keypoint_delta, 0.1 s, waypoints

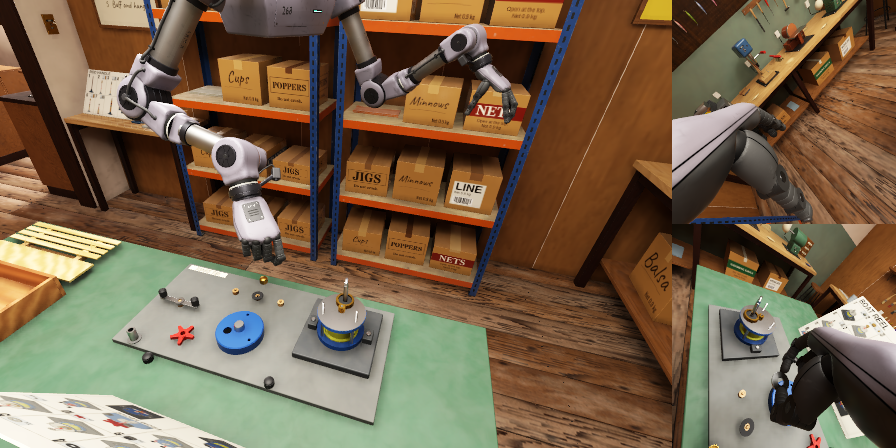R -128 458 555, -1 100 1, 52 2 -85, 12, tips 16 27 108, 22 62 110, 5 45 65, -12 42 57, -28 39 52. L 472 259 1031, 0 100 0, -83 0 55, 96, tips 15 12 123, 26 -105 124, 5 -106 125, -16 -106 122, -40 -102 103. Base. Camera 612, 2 55 84, 100 -4 0

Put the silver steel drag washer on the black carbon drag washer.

R525491491505501490493500509t501503499i499496498m500500500r500500500l500499501 L500499500 B500500500
